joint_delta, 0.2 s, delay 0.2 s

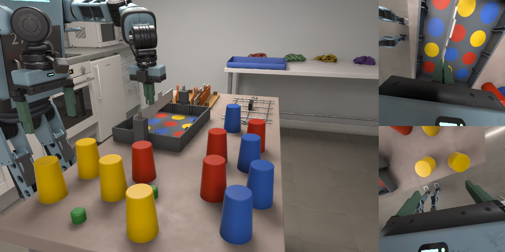R joints 110 56 -114 98 -85 76 -135, 458 -346 161, 0 0 -100, -8 -100 0, 110. L joints 98 -4 -112 51 -78 77 -39, 540 -1 115, 0 7 -100, 100 -3 0, 2. Torso joints 517. Base. Camera 961 -816 386, -30 88 -37, 95 32 -1

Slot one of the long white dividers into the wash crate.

L488492500483499494493498
